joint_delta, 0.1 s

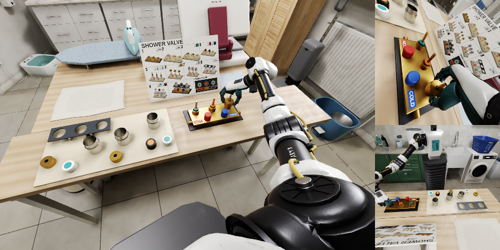R joints 37 47 59 68 -81 -56, 511 -539 66, -1 0 -100, 82 57 0, 42, tips 15 18 124, 24 75 126, 6 75 126, -10 40 66, -21 39 59. Torso joints 335. Base. Camera 81 -44 630, 54 -32 -78, -48 -88 2

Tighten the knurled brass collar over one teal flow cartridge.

R503501496506495488485t500507500i499497499m500497500r500500500l499500499 B500500500
